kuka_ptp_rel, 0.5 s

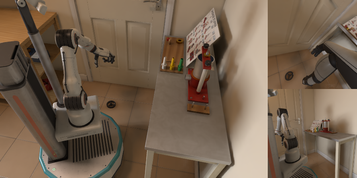R joints -78 18 112 -64 52 86, 284 529 571, 0 0 -100, 97 24 0, 114, tips 21 -1 177, 34 134 178, 9 134 178, -14 57 94, -31 55 84. Torso joints 150. Base. Camera 230 -814 1594, 16 68 -71, 97 -24 -1

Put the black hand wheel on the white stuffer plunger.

PTP_REL {A1 0.07, A2 0.00, A3 -0.09, A4 0.05, A5 0.02, A6 -0.15}
GRIP(114.0)
SET_torso({t1 -44.0})
